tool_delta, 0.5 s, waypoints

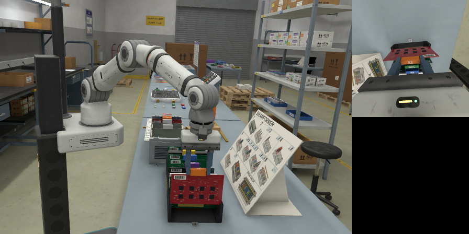R 85 376 809, 0 100 0, -100 0 -5, 49. Base. Camera 549, 1 26 97, 100 -5 0

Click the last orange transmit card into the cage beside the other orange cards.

R471503396500500500490 B500500500
